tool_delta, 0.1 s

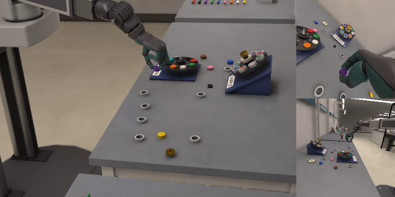R -16 704 1654, -1 100 -1, 99 1 -17, 18, tips 15 31 122, 24 63 123, 7 65 123, -8 30 71, -17 31 63. Base. Camera 831, -3 45 89, 100 7 0

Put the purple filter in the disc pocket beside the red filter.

R563521499500501492486t500506499i500498500m500497499r500500499l501500501 B500500500
